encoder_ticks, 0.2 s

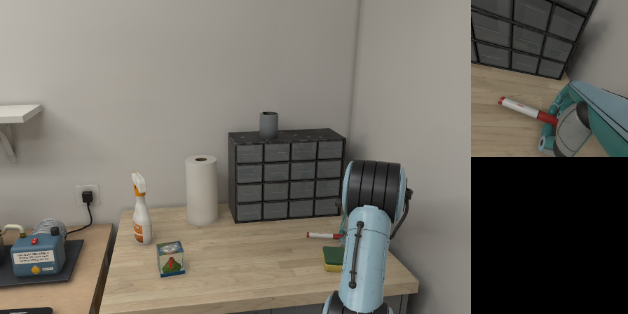R joints 31 -6 28 98 48 27 -42, 840 -232 -2, 18 24 -95, 93 -37 8, 10, tips 21 34 128, 21 73 130, 8 52 88, -12 48 78, -25 46 71. Camera -328 314 671, 94 -15 -30, -16 -99 0
2401,1979,2368,3164,2595,2355,1573,10,21,34,128,21,73,130,8,52,88,-12,48,78,-25,46,71

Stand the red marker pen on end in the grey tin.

2401,1979,2370,3164,2598,2354,1570,4,21,38,129,22,68,130,8,52,87,-12,48,78,-25,46,71
